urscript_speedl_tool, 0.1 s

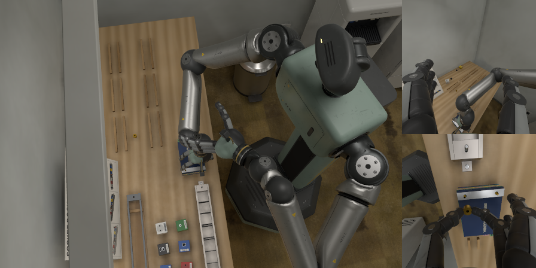R -16 1684 473, -5 100 -1, -99 -5 -15, 12, tips 0 -18 145, 23 78 145, 0 11 146, -23 78 145. L -2 1135 435, -71 24 67, 68 -4 73, 126, tips 0 76 145, 23 -74 147, 0 -74 147, -23 -74 147. Base. Camera 1758, -1 94 33, 100 1 0

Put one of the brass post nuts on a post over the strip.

speedl(in_tool([0.034, -0.007, 0.009, 0.00, 0.00, 0.00]), a=5) # right
rq_move(255) # right
set_thumb([0.000, 0.000, 0.000]) # right
set_index([0.000, 0.000, 0.000]) # right
set_middle([0.000, 0.000, 0.000]) # right
set_ring([0.000, 0.000, 0.000]) # right
speedl(in_tool([0.000, 0.000, 0.000, 0.00, 0.00, 0.00]), a=5) # left
rq_move(0) # left
set_thumb([0.000, 0.000, 0.000]) # left
set_index([0.000, 0.000, 0.000]) # left
set_middle([0.000, 0.000, 0.000]) # left
set_ring([0.000, 0.000, 0.000]) # left
set_base([0.000, 0.000, 0.00])
